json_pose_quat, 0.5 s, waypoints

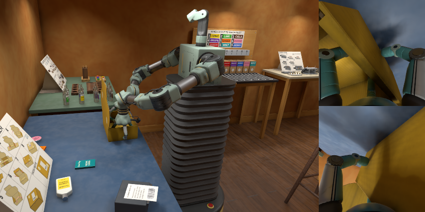R 566 -138 33, 66 4 -75, -6 100 0, 5, tips 0 -14 132, 5 7 131, -6 7 130. L 511 89 13, 0 0 -100, -6 100 0, 44, tips 0 29 132, 25 -16 133, -26 -17 133. Base. Camera 692 1283 660, -29 -89 -35, -95 30 5
{"right": {"position": [0.566, -0.138, 0.033], "rotation": [0.354, -0.030, 0.935, 0.012], "gripper": 0.005, "thumb": [0.000, -0.014, 0.132], "index": [0.005, 0.007, 0.131], "middle": [-0.006, 0.007, 0.130]}, "left": {"position": [0.511, 0.089, 0.013], "rotation": [0.001, 0.032, -0.999, -0.001], "gripper": 0.044, "thumb": [0.000, 0.029, 0.132], "index": [0.025, -0.016, 0.133], "middle": [-0.026, -0.017, 0.133]}, "base": [0.000, 0.000, 0.000]}

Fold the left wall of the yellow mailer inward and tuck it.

{"right": {"position": [0.566, -0.137, 0.027], "rotation": [0.358, -0.026, 0.933, 0.009], "thumb": [0.000, 0.005, 0.117], "index": [-0.014, -0.008, 0.109], "middle": [0.012, -0.006, 0.111]}, "left": {"position": [0.512, 0.098, 0.014], "rotation": [0.001, 0.032, -0.999, 0.001], "gripper": 0.000, "thumb": [0.000, 0.003, 0.120], "index": [-0.001, 0.001, 0.117], "middle": [0.002, 0.001, 0.118]}, "base": [0.000, 0.000, -0.001]}
